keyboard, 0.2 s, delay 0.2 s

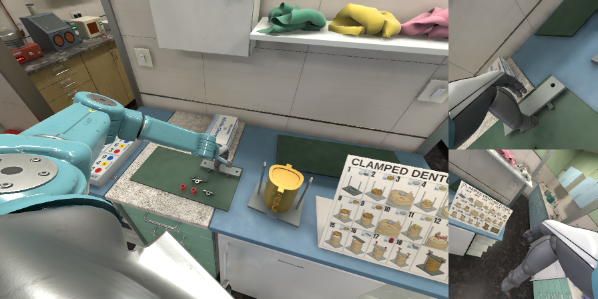R 505 92 -208, 0 100 0, 64 0 77, 96, tips 15 -12 123, 21 106 124, 4 106 125. L -14 601 529, -1 100 0, -34 0 -94, 58, tips 15 -10 124, 23 -83 126, 6 -83 125. Base. Head 40 44. Camera 640, 0 70 72, 100 0 0

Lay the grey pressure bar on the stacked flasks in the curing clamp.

L> x4 thumb 0 -4 0 index 0 2 0 middle 0 3 0
